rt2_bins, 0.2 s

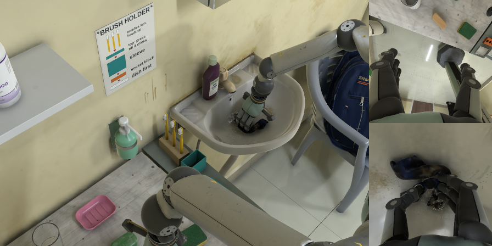R 594 -356 -15, 14 -3 -99, 23 97 0, 31, tips 0 -25 145, 23 23 146, 0 24 147, -23 23 146. L 460 446 338, 0 0 -100, 0 -100 0, 126, tips 0 76 145, 23 -74 147, 0 -74 147, -23 -74 147. Base. Camera 233 755 1259, 34 -57 -75, -85 -53 1

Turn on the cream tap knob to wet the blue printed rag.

0 128 128 128 128 128 128 191 128 128 128 128 128 128 128 128 128 128 128 129 128 128 128 128 128 128 0 128 128 128 128 128 128 128 128 128 128 128 128 128 128 128
